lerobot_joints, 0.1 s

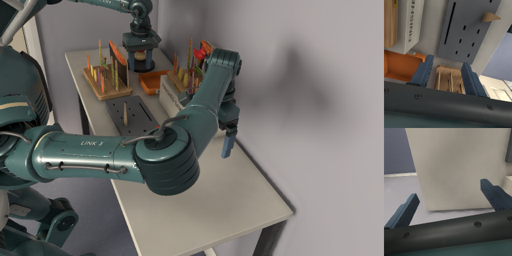R joints 121 54 -110 96 -72 93 -141, 468 -292 240, 0 0 -100, 0 100 0, 110. L joints 112 34 -110 85 -71 86 -49, 518 187 194, -1 1 -100, -100 9 1, 50. Torso joints 354. Base. Camera 15 -776 783, 49 61 -62, 82 -56 10
{"right_j1.pos": 120.8, "right_j2.pos": 53.6, "right_j3.pos": -110.4, "right_j4.pos": 95.6, "right_j5.pos": -71.9, "right_j6.pos": 93.2, "right_j7.pos": -140.7, "right_grip.pos": 100, "left_j1.pos": 112.0, "left_j2.pos": 34.3, "left_j3.pos": -110.0, "left_j4.pos": 84.7, "left_j5.pos": -71.3, "left_j6.pos": 85.6, "left_j7.pos": -49.0, "left_grip.pos": 46, "t1.pos": 353.8, "forward.pos": 0.0, "left.pos": 0.0, "turn_left.pos": 0.0}

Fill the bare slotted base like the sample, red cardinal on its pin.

{"right_j1.pos": 120.8, "right_j2.pos": 53.6, "right_j3.pos": -110.4, "right_j4.pos": 95.6, "right_j5.pos": -71.9, "right_j6.pos": 93.2, "right_j7.pos": -140.7, "right_grip.pos": 100, "left_j1.pos": 110.4, "left_j2.pos": 28.2, "left_j3.pos": -109.4, "left_j4.pos": 84.7, "left_j5.pos": -71.1, "left_j6.pos": 83.4, "left_j7.pos": -43.6, "left_grip.pos": 46, "t1.pos": 354.1, "forward.pos": -0.1, "left.pos": 0.0, "turn_left.pos": 0.0}
